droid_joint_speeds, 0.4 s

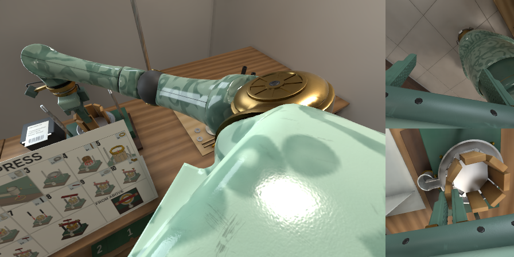R joints 71 21 -47 58 99 -130 16, 604 -241 992, 0 0 -100, 82 -58 0, 9. L joints -36 64 -17 131 52 -78 71, 154 336 781, -1 0 -100, 0 -100 0, 110. Torso joints 376. Base. Head -63 51. Camera 88 -68 1408, 29 -57 -77, -89 -46 0

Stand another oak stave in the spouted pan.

[0.00, 0.00, 0.00, -0.02, -0.02, 0.02, -0.03, 1.00, 0.00, 0.00, 0.00, 0.00, 0.00, 0.00, 0.00, 0.00, 0.000, 0.000, 0.000, 0.000, 0.00, 0.00]
